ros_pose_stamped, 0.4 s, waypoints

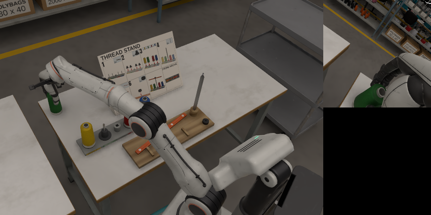R 879 -15 860, 0 1 -100, 94 -33 0, 41, tips 21 34 176, 34 96 178, 9 96 178, -14 58 85, -30 57 77. Base. Camera -15 523 1890, 34 -58 -74, -81 -58 8
pose: {position: {x: 0.8793, y: -0.0154, z: 0.8596}, orientation: {x: -0.816, y: -0.578, z: -0.004, w: 0.003}}
gripper: {position: 0.0408}
thumb: {thumb_x: 0.0214, thumb_y: 0.0339, thumb_z: 0.1763}
index: {index_x: 0.0342, index_y: 0.0956, index_z: 0.1781}
middle: {middle_x: 0.0092, middle_y: 0.0963, middle_z: 0.1776}
ring: {ring_x: -0.0137, ring_y: 0.0579, ring_z: 0.0847}
little: {little_x: -0.0300, little_y: 0.0572, little_z: 0.0769}
base: {forward: 0.0000, left: 0.0000, turn_left: 0.000}

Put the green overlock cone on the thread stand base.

pose: {position: {x: 0.8790, y: -0.0169, z: 0.8605}, orientation: {x: -0.816, y: -0.578, z: -0.004, w: 0.003}}
gripper: {position: 0.0258}
thumb: {thumb_x: 0.0226, thumb_y: 0.0517, thumb_z: 0.1723}
index: {index_x: 0.0329, index_y: 0.0862, index_z: 0.1760}
middle: {middle_x: 0.0090, middle_y: 0.0869, middle_z: 0.1746}
ring: {ring_x: -0.0143, ring_y: 0.0591, ring_z: 0.0797}
little: {little_x: -0.0305, little_y: 0.0588, little_z: 0.0722}
base: {forward: 0.0000, left: -0.0002, turn_left: 0.000}
